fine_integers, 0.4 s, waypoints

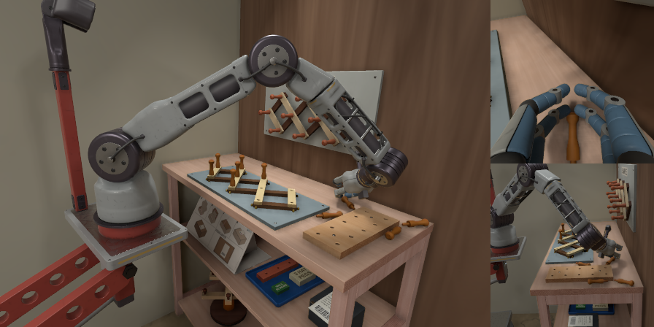R 873 -327 39, 53 63 -56, 76 -65 0, 5, tips 19 -10 147, 18 11 146, -18 11 147, -18 -11 146. Base. Camera 18 -700 371, 69 67 -28, 70 -71 2
87318,-32732,3909,-22460,-10422,-11894,545,1888,-1039,14673,1842,1107,14642,-1842,1065,14657,-1842,-1095,14649,0,0,0

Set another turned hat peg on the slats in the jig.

86810,-33225,3907,-22462,-10426,-11872,536,1891,-1055,14679,1842,1047,14702,-1842,1082,14664,-1842,-1129,14668,-26,4,1
